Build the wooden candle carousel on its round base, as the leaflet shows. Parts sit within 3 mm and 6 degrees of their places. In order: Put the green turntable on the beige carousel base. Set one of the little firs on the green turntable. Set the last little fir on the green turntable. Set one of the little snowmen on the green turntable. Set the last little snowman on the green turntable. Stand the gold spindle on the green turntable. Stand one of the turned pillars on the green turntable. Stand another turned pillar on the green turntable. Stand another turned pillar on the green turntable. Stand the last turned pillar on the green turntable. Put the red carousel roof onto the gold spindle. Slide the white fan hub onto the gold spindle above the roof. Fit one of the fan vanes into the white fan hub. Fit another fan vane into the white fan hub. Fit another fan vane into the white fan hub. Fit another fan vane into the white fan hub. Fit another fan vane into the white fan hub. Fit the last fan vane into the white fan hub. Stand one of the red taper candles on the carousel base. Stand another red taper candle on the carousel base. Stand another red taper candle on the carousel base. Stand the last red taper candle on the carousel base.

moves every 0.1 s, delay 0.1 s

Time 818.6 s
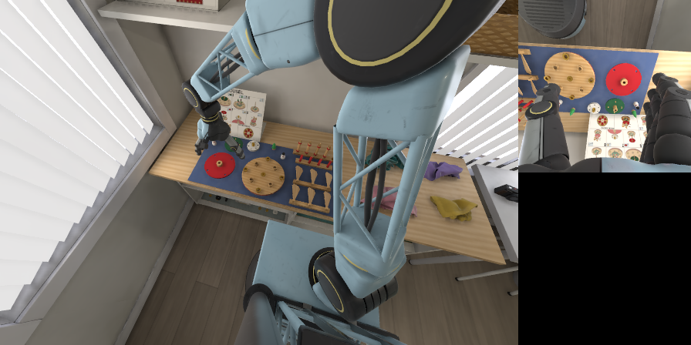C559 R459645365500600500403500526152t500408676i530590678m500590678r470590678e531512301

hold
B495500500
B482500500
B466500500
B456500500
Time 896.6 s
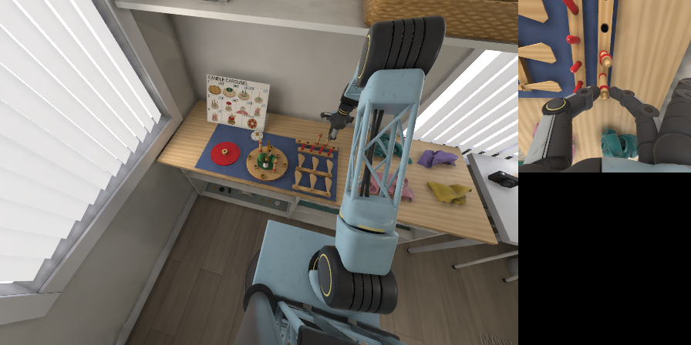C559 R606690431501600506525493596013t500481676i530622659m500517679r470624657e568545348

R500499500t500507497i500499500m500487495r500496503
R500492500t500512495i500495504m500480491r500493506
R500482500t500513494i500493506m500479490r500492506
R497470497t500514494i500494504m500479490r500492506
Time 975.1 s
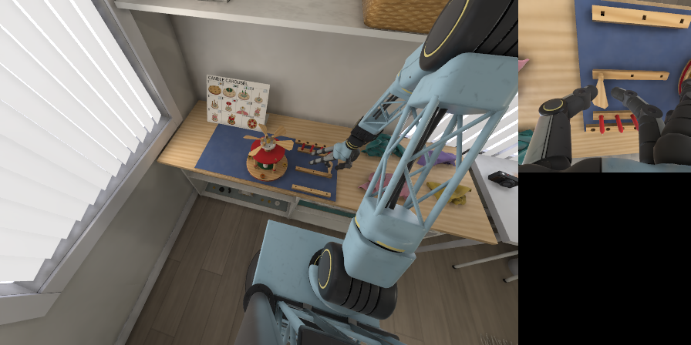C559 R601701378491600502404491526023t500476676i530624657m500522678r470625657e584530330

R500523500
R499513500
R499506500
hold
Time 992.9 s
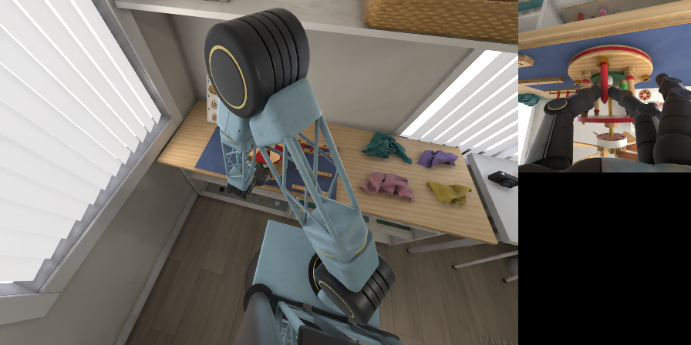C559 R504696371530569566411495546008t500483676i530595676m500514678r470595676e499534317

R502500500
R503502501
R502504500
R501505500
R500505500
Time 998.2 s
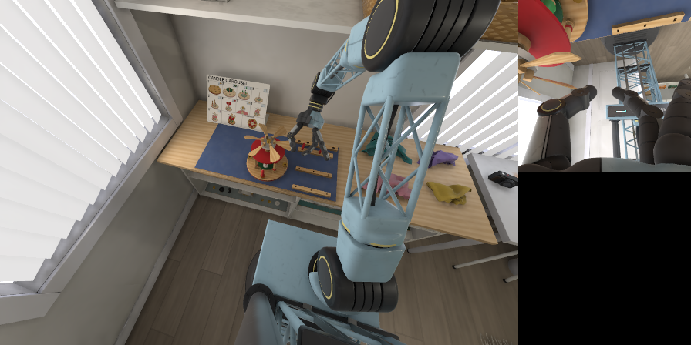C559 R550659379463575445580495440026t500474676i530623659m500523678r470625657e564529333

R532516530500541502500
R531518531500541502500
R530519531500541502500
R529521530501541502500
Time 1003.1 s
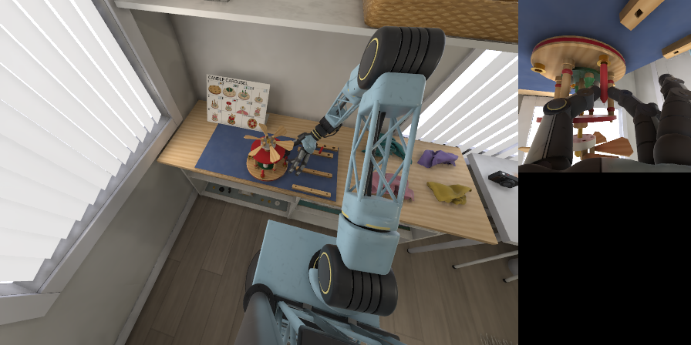C559 R539695392432569475530495405008t500482676i530599674m500513678r470595676e573549351

hold
hold
R501502500
R501504500
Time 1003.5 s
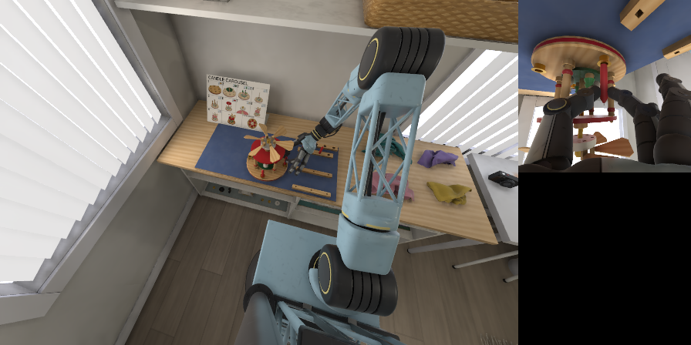C559 R539695392432569475530495405008t500482676i530595676m500513678r470595676e573549351

R500504500
R500504499501500499500
R500505499
R500505500500500500500
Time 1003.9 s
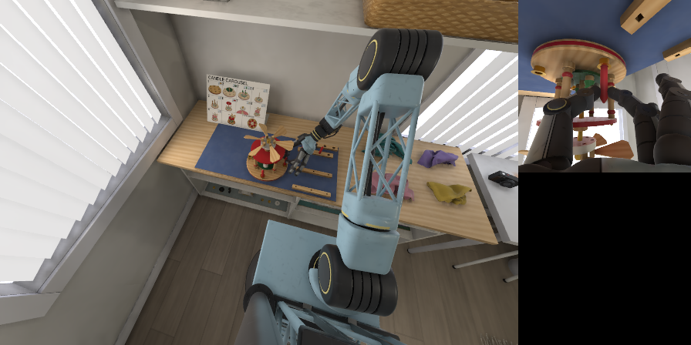C559 R540697392433570476530496405008t500482676i530595676m500513678r470595676e573550351

R500505500
R500505500
R500504500
hold
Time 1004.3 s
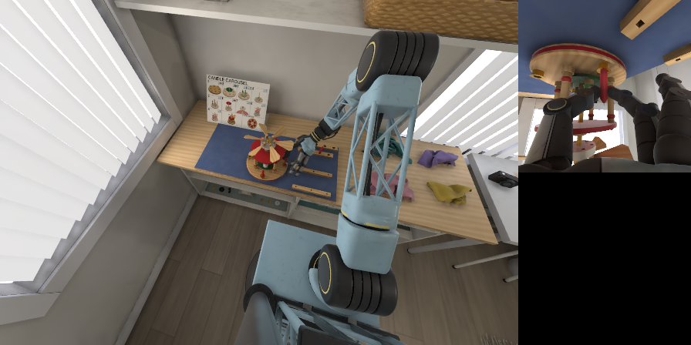C559 R539700392433570475530496405008t500482676i530595676m500513678r470595676e573552353

R500500500
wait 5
R500499500t500508497m500487494
Rt500503499m500495498
Rt500499500m500501500
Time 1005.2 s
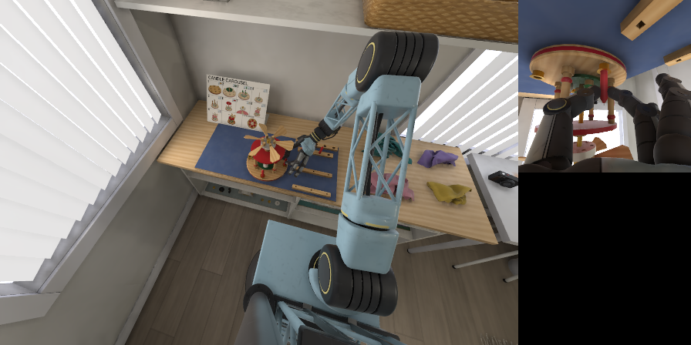C559 R539699392433570475530496405008t500482676i530595676m500514678r470595676e573552352

hold
Rt500499500
R501499500t500499500m500500499
R503497501t500497500m500502500
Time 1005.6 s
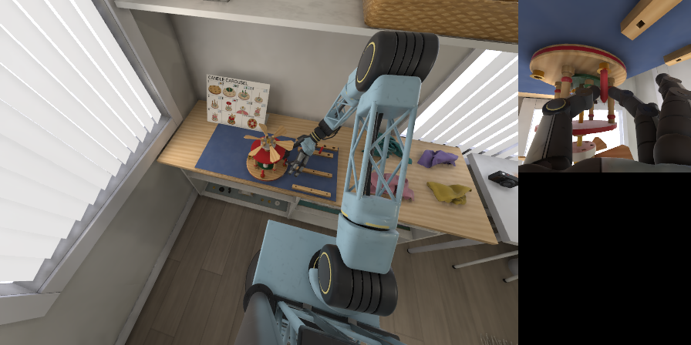C559 R539699392433570475530496405012t500480676i530595676m500515678r470595676e573552352

R506493502t500493500i500510495m500509500r500510495
R512489504500499500500t500493500i500517491m500508500r500517491
R517487507500496500500t500496500i500522486r500517490
R523490512500487500500t500499500m500502500r500516489
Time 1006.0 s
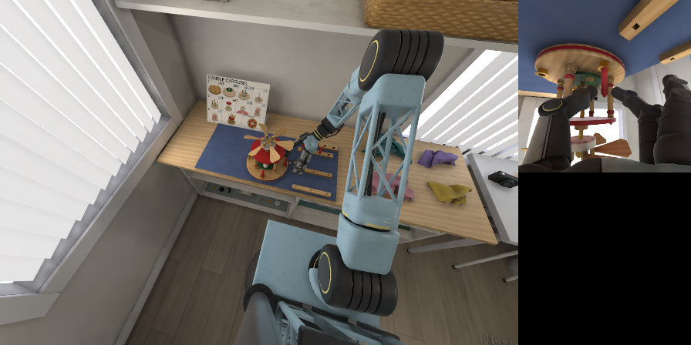C559 R544695394433570474532496406026t500474676i530611668m500523678r470610669e574550351

R528495516500478500500i500512491r500513490
R534498521500469501500i500508494r500510492
R539498524499463501500r500506495
R542498525499460500500i500502498
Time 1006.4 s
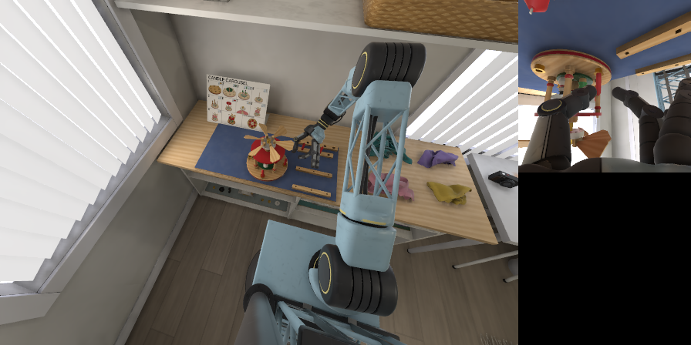C559 R559693402449569449569496427027t500474676i530623658m500524678r470623658e574562359

R543498524500459500500
R543498524500458500500
R543499523500458499500i500503497
R542501521500459499500
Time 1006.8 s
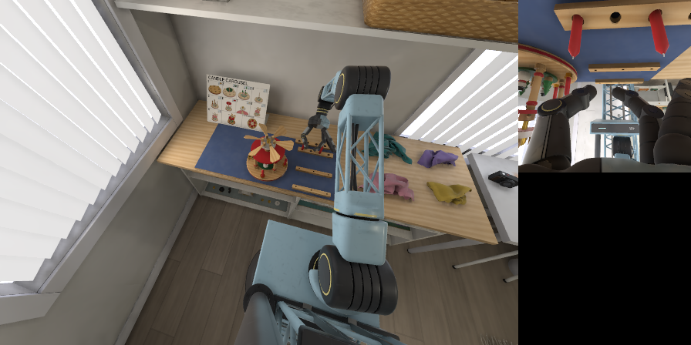C559 R579692411488570429598496480027t500474676i530622659m500524678r470624657e569578367

R540502519500461499500
R533507516500468499500i500504496
R522513511500477499500
R512521505500487499500
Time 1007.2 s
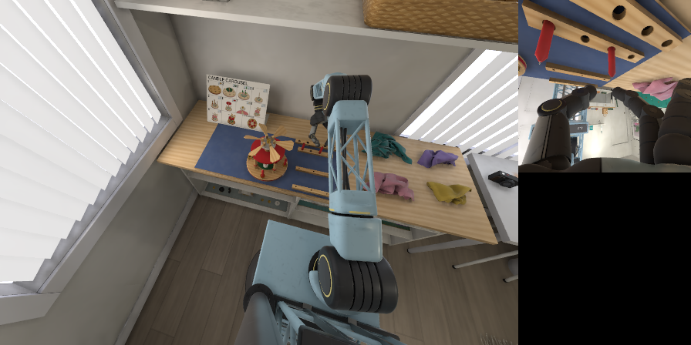C559 R594695418521570431597496525027t500474676i530622659m500524678r470624657e564585370

R505526501
R500523500
R499514500501499500500
R499507500
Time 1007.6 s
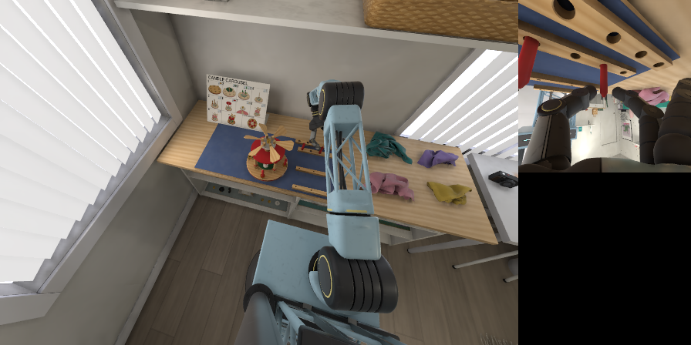C559 R595704419524569432595496530027t500474676i530622659m500524678r470624657e564590371

hold
R500500500500500500500
hold
R501500500t500502500i500503498m500499500
R500501501t500505500m500496500
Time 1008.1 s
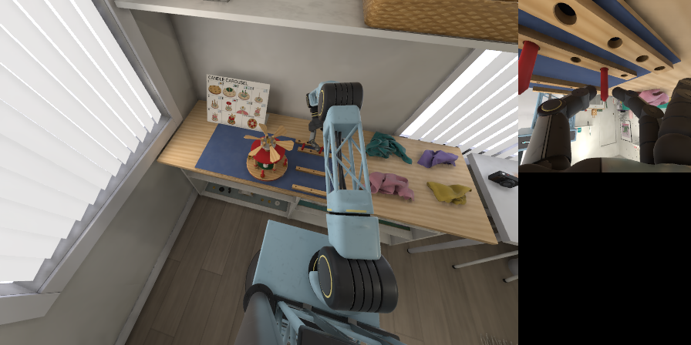C559 R595704419525570432595496530027t500474676i530622659m500524678r470624657e563591372

R500501501t500505500m500495500
Rt500505500m500495500
Rt500505500m500495500
Rt500505500m500495500
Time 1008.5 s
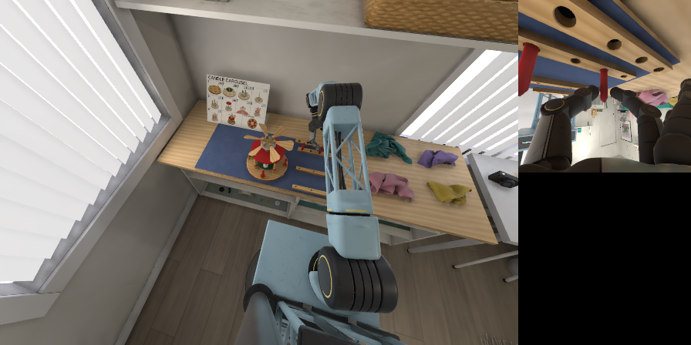C559 R595705419525570433595496530016t500479676i530624657m500519678r470624657e563591372

Rt500505500m500495500
Rt500501500m500499500
Rt500504498i500498502m500493497r500498501
Rt500508496i500493506m500487494r500495505
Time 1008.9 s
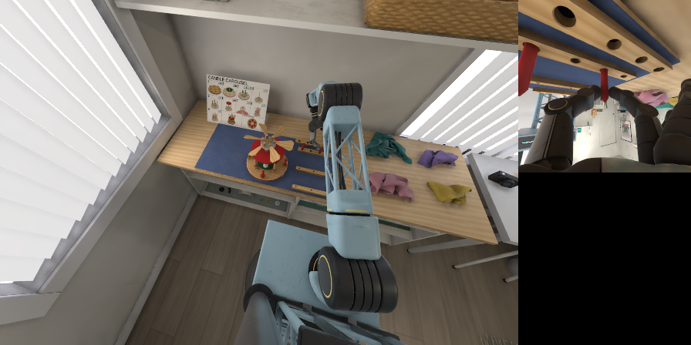C559 R595705419525570433595496530011t500482676i530625657m500516679r470624657e563591372

Rt500511495i500493506m500482492r500493506
R500494500i500492506m500483493r500492506
R499486500i500492506r500492506
R495483505t500510496i500492506r500492506
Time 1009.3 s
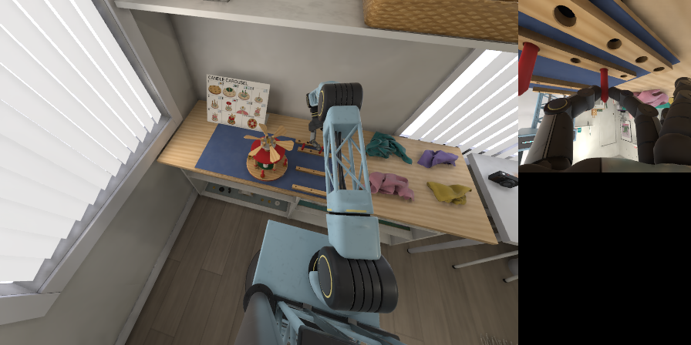C559 R595703419525570432595496530008t500483675i530616664m500515677r470616664e563589371

R489485511500499500500i500492505r500492505
R477487521i500492505r500492505
R465486529500499500500i500492505r500492505
R454488530500501500500i500492505r500492505
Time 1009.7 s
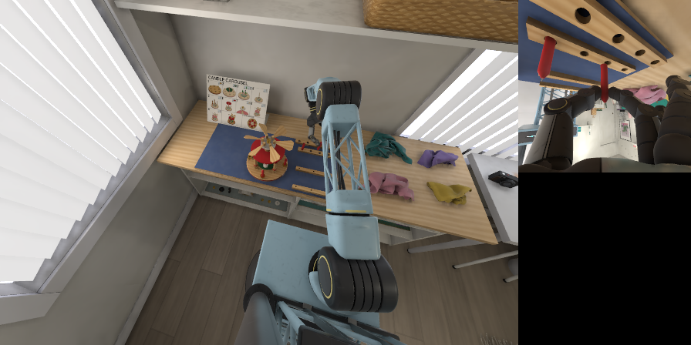C559 R587696426525570433595495531008t500483675i530606671m500515677r470606671e559593372

R446490526499504500500i500493504r500493504
R442494516499509500500
R439497505500515501500
R439498496500521501500
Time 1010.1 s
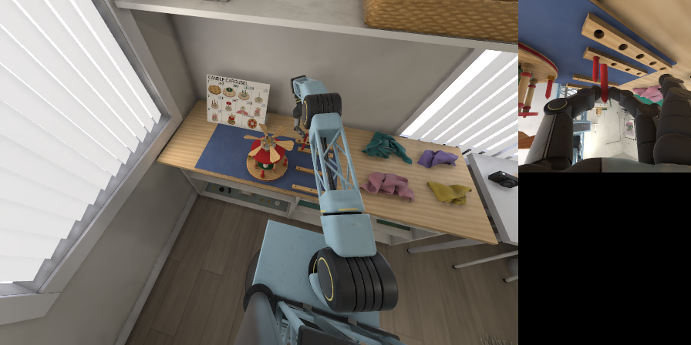C559 R564693435519570431597495522008t500483675i530599675m500515677r470599675e551604374

R441500490500525501500i500498501r500499500
R442502487499527501500e502484497
R443501486499529501500r500498500
R450501487500528501500r500497501
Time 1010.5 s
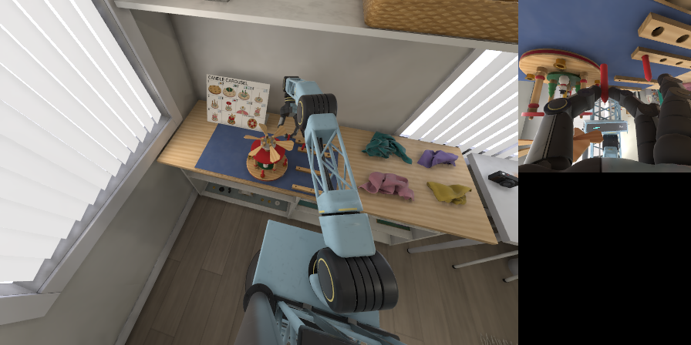C559 R538693431494570429599496487008t500483675i530597676m500515677r470597675e549599373

R457502487500525501500
R470502490500518501500
R482503494500512501500
R491504497
